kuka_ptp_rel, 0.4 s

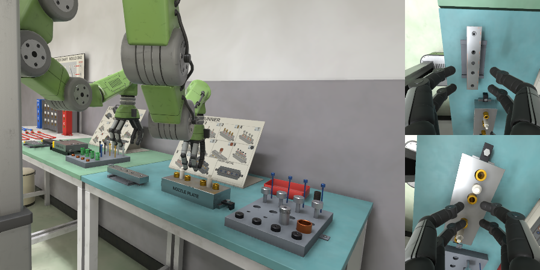R joints -30 20 14 77 124 142 134, 500 42 80, 0 1 -100, 94 34 0, 27, tips 18 -22 147, 18 21 147, -18 20 146, -18 -20 146. L joints 22 -26 76 62 123 144 -79, 431 336 129, 0 0 -100, 100 0 0, 60, tips 18 38 147, 18 -38 147, -18 -38 147, -18 38 147. Torso joints 826. Base. Camera -198 -546 299, 78 62 -12, 63 -78 6

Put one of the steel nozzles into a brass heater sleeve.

R: PTP_REL {A1 6.45, A2 -5.10, A3 5.82, A4 2.92, A5 -7.11, A6 8.57, A7 -6.90}
R: GRIP(36.0)
R: SET_thumb({thumb_x 0.0, thumb_y -4.4, thumb_z 0.0})
R: SET_index({index_x 0.0, index_y 4.4, index_z 0.0})
R: SET_middle({middle_x 0.0, middle_y 4.7, middle_z 0.5})
R: SET_ring({ring_x 0.0, ring_y -4.6, ring_z 0.3})
L: PTP_REL {A1 -0.12, A2 -0.04, A3 0.04, A4 0.02, A5 -0.08, A6 0.04, A7 0.07}
L: GRIP(60.2)
